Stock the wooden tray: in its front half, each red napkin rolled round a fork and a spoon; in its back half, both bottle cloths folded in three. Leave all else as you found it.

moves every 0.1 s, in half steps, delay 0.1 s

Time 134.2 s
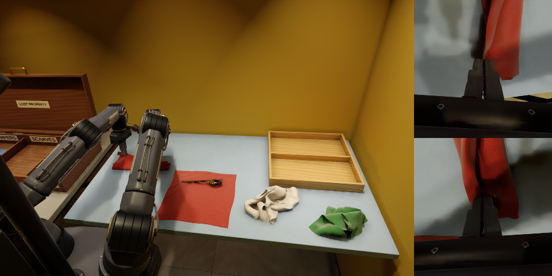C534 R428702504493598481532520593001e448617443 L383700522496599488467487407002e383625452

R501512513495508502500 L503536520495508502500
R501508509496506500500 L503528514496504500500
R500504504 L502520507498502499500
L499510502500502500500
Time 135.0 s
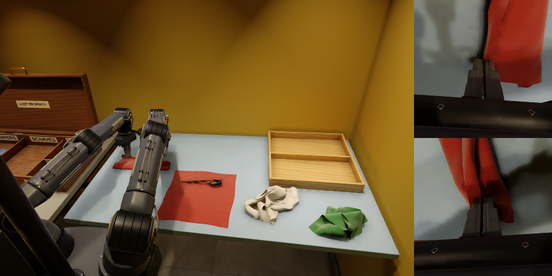C534 R428705507490597476537526589001e447626447 L384709527493598484461483410002e377639460

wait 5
R499498497500500500521 L499498497500500500520
hold
L499500497
hold
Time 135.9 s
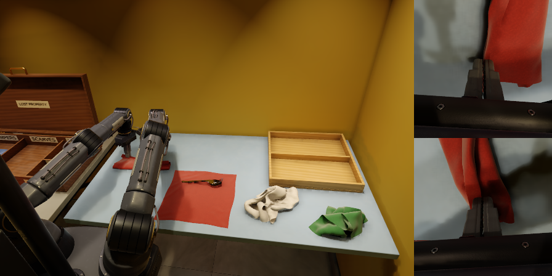C534 R428705508490597476536526589001e446626447 L384709527493598484461483410002e377639460

hold
hold
hold
hold
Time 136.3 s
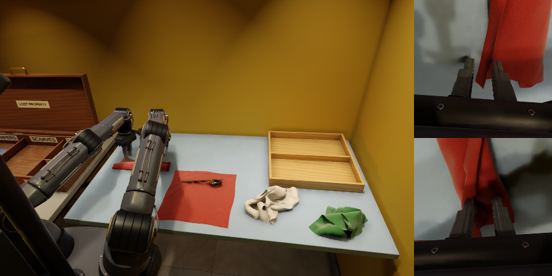C534 R428705508490597476537526589022e446626447 L384709527493598484461483410022e377639460

R501490503503500499500 L501488498503500499500
R502480507505500498500 L500478500
R502468507508500496500 L499466497507500498500
R504460506510498495500 L497460497510498495500
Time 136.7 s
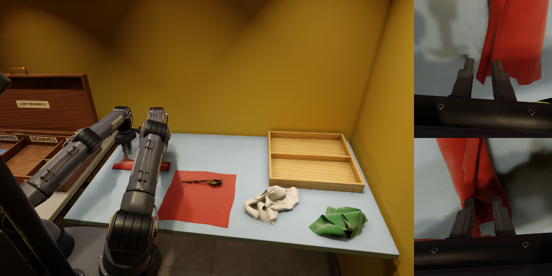C534 R428702509491597478537523590022e446625447 L385706528494599486461484409022e377637459

R513454494515494495500 L499454487513496494500
R521460484515490495500 L496460477510494495500
R528464476515488495500 L497464467510492497500
R531472473512488496500 L495470462510488497500
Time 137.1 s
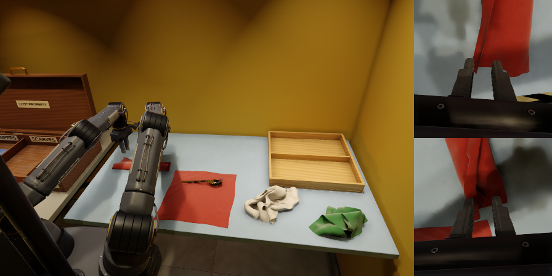C534 R432692507496599489532511594022e450611439 L384696524498600495465494407022e383622450

R535476470510488497500 L495472457507488498500
R533484468510488497500 L494476459504488500500
R534488466508490496500 L495480457504488500500
R533492463507492498500 L496482454503490499500e510462461
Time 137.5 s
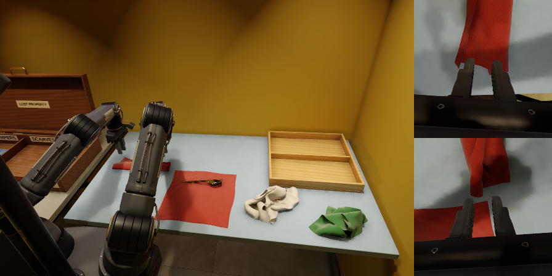C534 R440689500499600496523504597022e456601431 L383691515500600499474499404022e388611440

R533494463504494500500 L499484452502492501500
R531494463504494500500 L500486453500492500500
R530496460 L504488455500492500500
R527496461503496499500 L505492457500494500500
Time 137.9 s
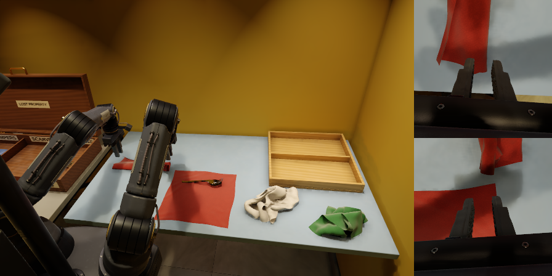C534 R446688493499600500519500598022e460596425 L383689506500600500479500402022e390606433

R522498470 L504494465499496502500
R515498478 L504496474
L501498485500498500500
R500498496
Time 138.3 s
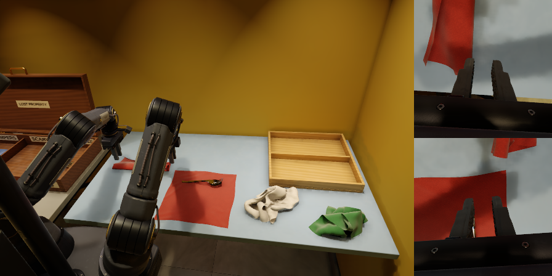C534 R451688487500600500518500598022e463592419 L384688500499600500482500402022e392602426

hold
R499498497
hold
B500494500
B500483500
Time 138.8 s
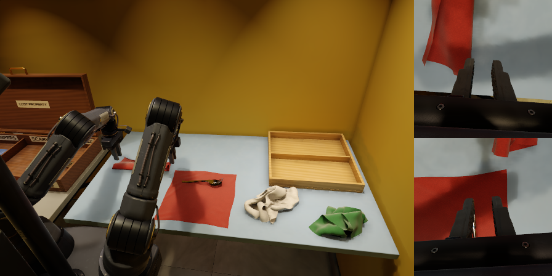C534 R451688487500600500518500598022e463592419 L384688499500600500482500402022e392602426

B500471501
B500460501
B499452501
B499445501
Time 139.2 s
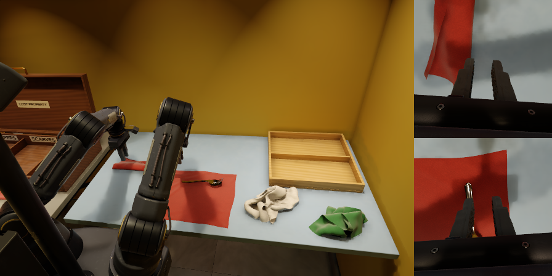C534 R464688485500600500518500598022e480592416 L398688497500600500482500402022e409602423

B500440501
B500436501
B500435501
B500438501
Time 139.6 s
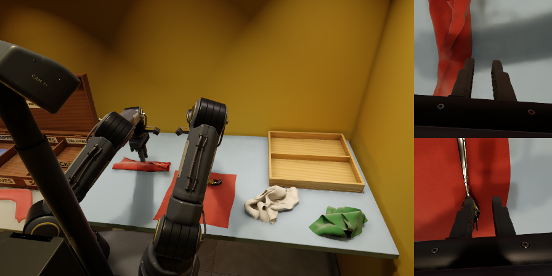C534 R487688481500600500517500598022e500592412 L420688493500600500483500402022e429602419

B500441501
B499448501
B499456500
B500465500
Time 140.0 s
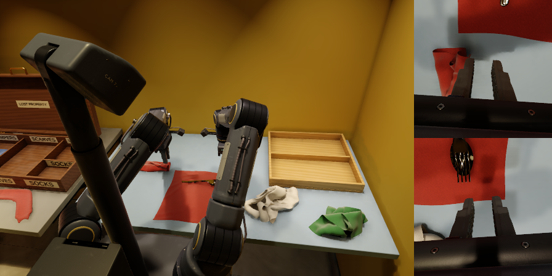C534 R512688476500600500517500599022e525592408 L446688488500600500483500401022e454602414

B500476500
B500488500
hold
hold
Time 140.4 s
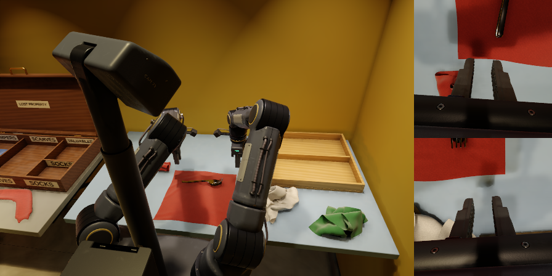C534 R523688474500600500517500599022e536592406 L457688486499600500483500401022e465602412

hold
hold
R499498497 L508498495
L519500490500500500504
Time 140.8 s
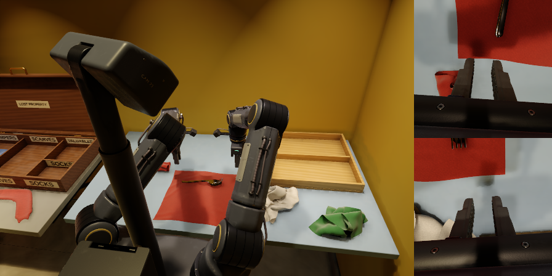C534 R523688474500600500517500599022e536592406 L456688486500600500483500401022e465602412

L534504483
L547506477500502500507
L551510477
L549514478
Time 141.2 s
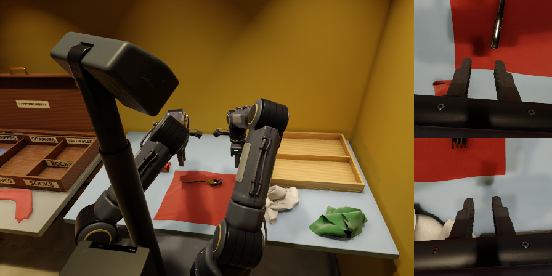C534 R523688474500600500517500599022e536592406 L463689483500600500483500402029e468603409

L549520478
L547524477500500500503
L543528478
L539532481
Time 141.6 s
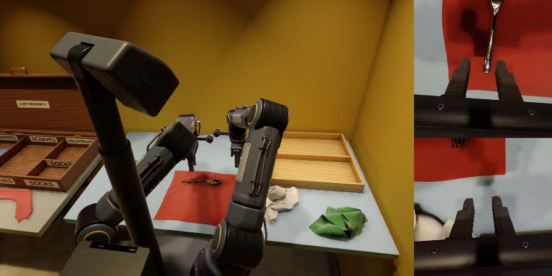C534 R523688474500600500517500599022e536592406 L475694477499600500482500402032e474607404

L535538481
L530540483
L519536488
L509526493
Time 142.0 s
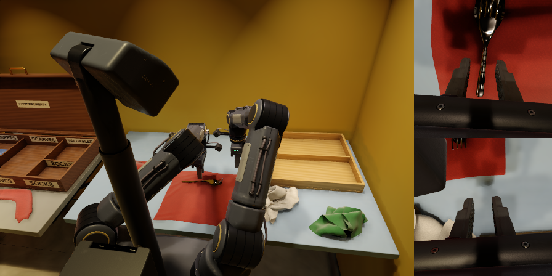C534 R523688474500600500517500599022e536592406 L482701474499600500482500402032e477611402

L501512496501500498500
hold
hold
L499498497
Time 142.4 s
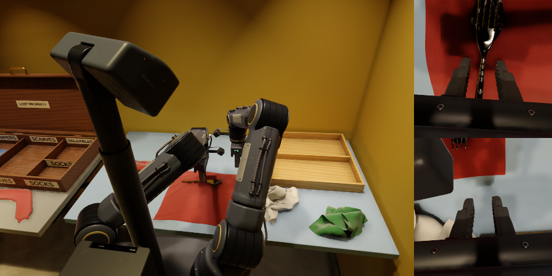C534 R523688474500600500517500599022e536592406 L484705473500600500482500402032e478612402

hold
L498502499
L496508500
L492516499500500500494
L489524500
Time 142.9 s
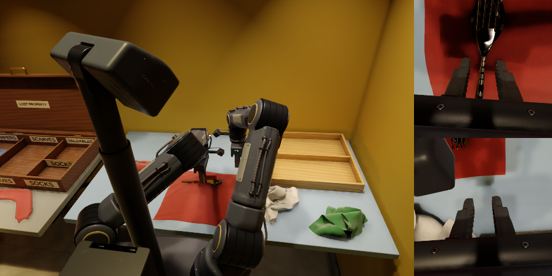C534 R523688474500600500517500599022e536592406 L483707473500600500482500402032e478613403

L489526500500500500492
L492520499
L494510498
L496504499
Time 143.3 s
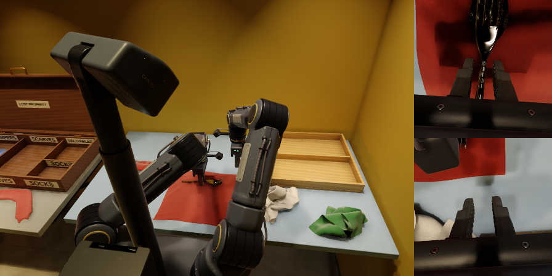C534 R523688474500600500517500599022e536592406 L482711474500600500482500402024e479615405

hold
L498498499
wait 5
L498498499
hold
hold
L496498499500500500496
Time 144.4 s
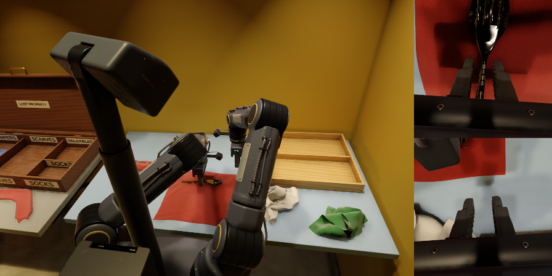C534 R523688474500600500517500599022e536592406 L482712474500600500482500402024e479615405

hold
hold
hold
L498500499500500500496
hold
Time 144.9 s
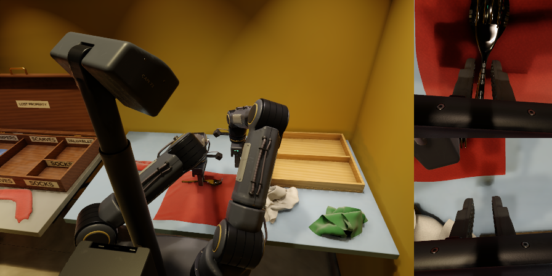C534 R523688474500600500517500599022e536592406 L481712474500600500482500402020e479615405

L498498499500500500496
hold
L499498497501500498497
hold
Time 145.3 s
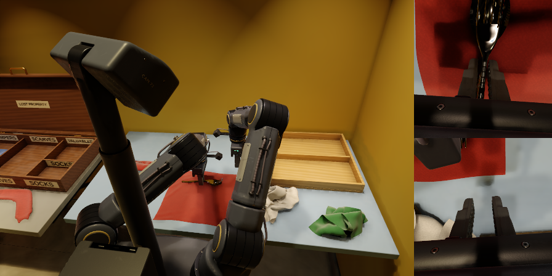C534 R523688474500600500517500599022e536592406 L481712474500600500482500402012e479615405

L499498497500502500497
hold
L500500500500500500500
hold
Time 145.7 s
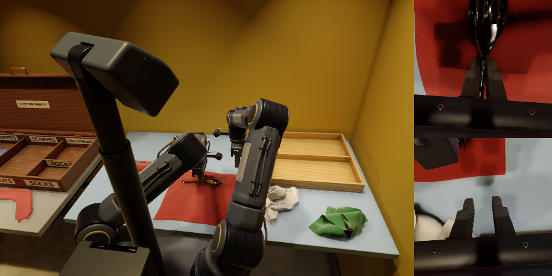C534 R523688474500600500517500599022e536592406 L481712474500600500481500402007e479615405

hold
hold
L497496497
L498492495
L497492490
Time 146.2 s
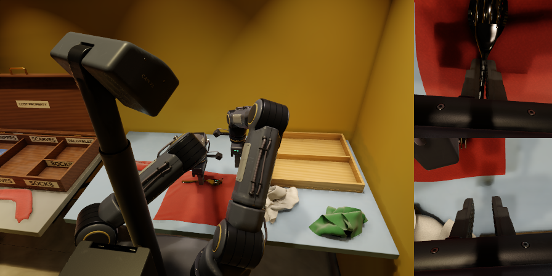C534 R523688474500600500517500599022e536592406 L481711474500600500482500402007e479615405

L495492485
L496494482
L496496482
L494500481
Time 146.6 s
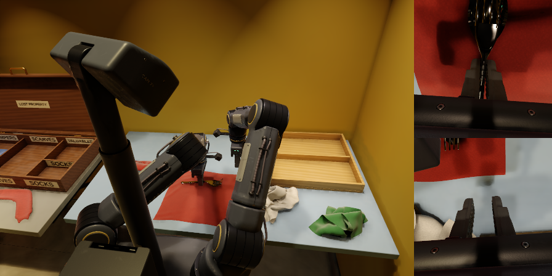C534 R523688474500600500517500599022e536592406 L481710471500600500482500402007e479613403

L494502483
L498504489
L498504493
hold
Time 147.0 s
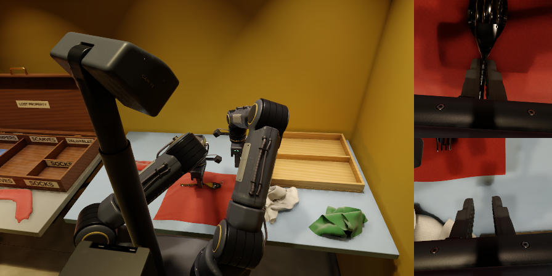C534 R523688474500600500517500599022e536592406 L480711468500600500482500402007e479612400

L499500497
hold
hold
L498500499500500500515
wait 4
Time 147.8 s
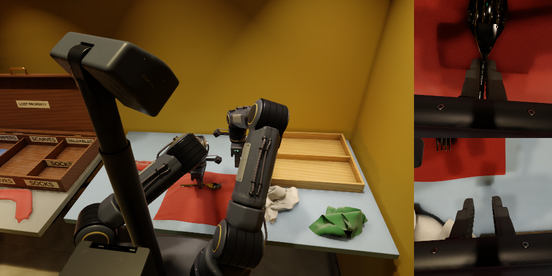C534 R523688474500600500517500599022e536592406 L480712468500600500482500402007e479612400

hold
hold
hold
R497502501 L496488499
R495508502 L496474499
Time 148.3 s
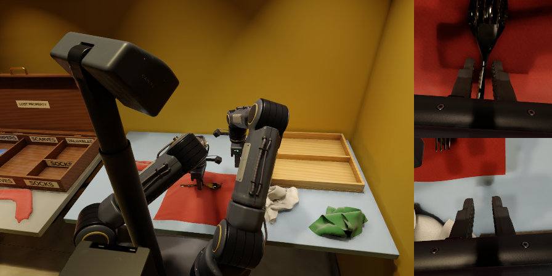C534 R523688474500600500517500599022e536592406 L480712468500600500482500402022e479612400

R492514505 L497460501
R489518507 L494454504
R488522508 L482466515
R488522508 L466484528
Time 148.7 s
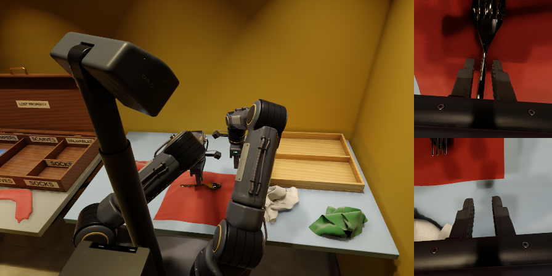C534 R521691475500600500517500599022e535593408 L480705468500600500482500402022e478609399

R490522509 L459496536
R488522508 L459498536
R489520507 L459498536
R488520508 L459498536
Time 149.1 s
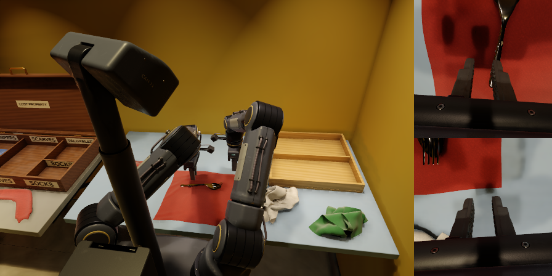C534 R519696478500600500517500599022e534596412 L472703475500600500482500402022e474609405

R490520509 L461498537
R488522508 L461498537
R489520507 L461500537
R489520507500502500500 L460502538
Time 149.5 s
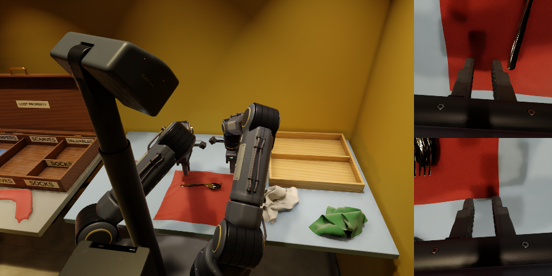C534 R517701480500600500517500598022e533600415 L464702484500600500482500402022e470610413

R490520509 L463512535
R490520509 L469520531
R492516505 L478522524
R495510502 L485516516
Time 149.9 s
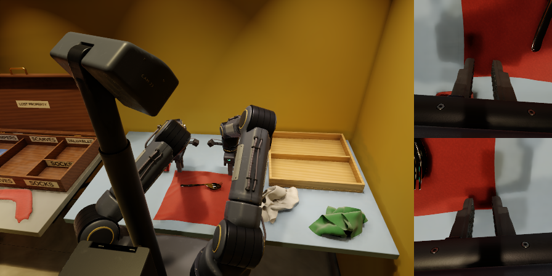C534 R515706482500600500518500598022e531603419 L456705492500600500482499402022e466613422

R497504501 L492508505
hold
hold
R499498497
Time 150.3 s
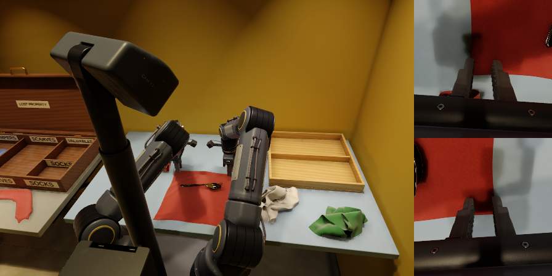C534 R515708483500600500518500598022e531604420 L454708494500600500482500402022e465615424

hold
R499502497 L498502499
R499504497 L498506499
R499510497 L501510498
R499514497 L501512498
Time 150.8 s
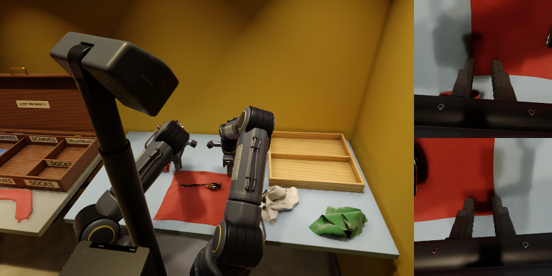C534 R515708482500600500518500598022e531604420 L454708494500600500482500402022e465615424

R499516497 L499514497
R500514496 L499514497
R500510496 L499512497
R499506497 L499508497
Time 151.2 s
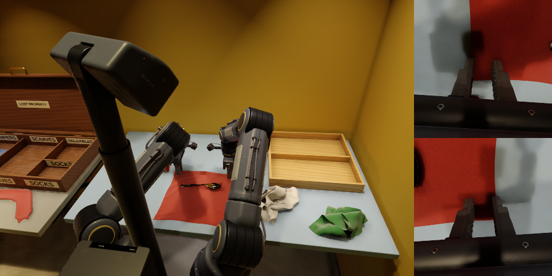C534 R515712482500600500518500598022e531606421 L454711494500600500482500402022e466617425

hold
hold
R498502499500500500494 L498502499500500500495
hold
hold
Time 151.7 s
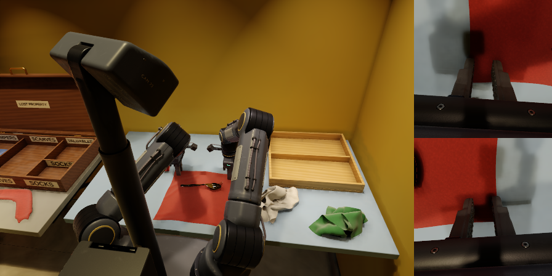C534 R515712482500600500518500598022e531606421 L454712494500600500482500402022e466617425

L499502497
hold
hold
R499500497500500500497 L499502497500500500497
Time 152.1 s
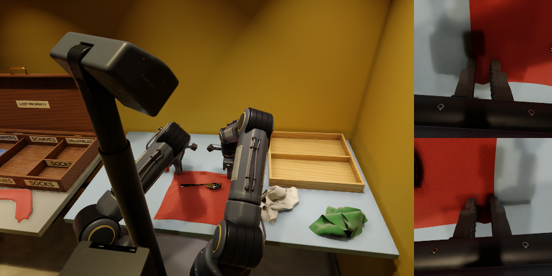C534 R515712482500600500518500598016e531606421 L454712494500600500482500402017e466617425

hold
hold
R499502497500500500497 L499502497500500500496
R499502497500500500497
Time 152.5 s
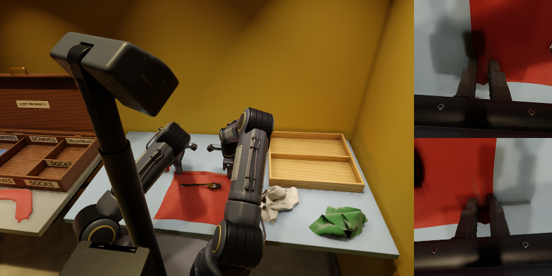C534 R515712482500600500518500598011e531606421 L454712494500600500482500402010e466617425

hold
R499500497500500500497 L499502497498500499497
hold
R499502497500500500503 L499502497500500500504
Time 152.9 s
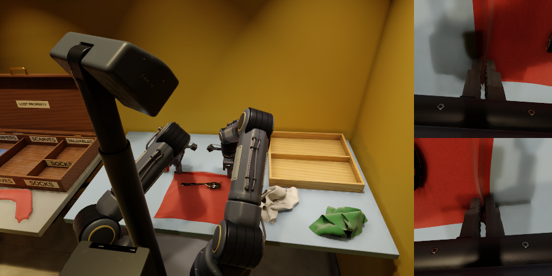C534 R515712482500600501518499598006e531606421 L454712494500600500482500402005e466617425

hold
hold
R499500497498500499497 L499502497500500500497
hold
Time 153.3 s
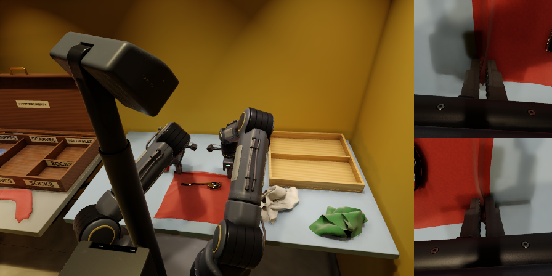C534 R515712482500600500518500598007e531606421 L454712494500600500482500402007e466617425

R501502498500500500497
R501502498500500500505 L499502497500500500505
L499502497500500500505
hold
